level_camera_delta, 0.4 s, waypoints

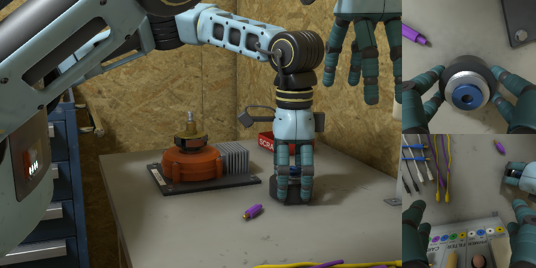R 202 96 588, 0 100 0, -11 0 99, 112, tips 19 -66 131, 19 66 131, -19 66 131, -19 -66 131. L 148 289 741, 0 100 0, 9 0 100, 57, tips 20 35 130, 19 -39 131, -19 -38 131, -19 35 131. Base. Camera 313, 0 26 97, 100 2 0

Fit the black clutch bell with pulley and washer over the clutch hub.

R500500500500500500500 L472435517500500500486t499483498i500529494m500529494r500474494 B500500500
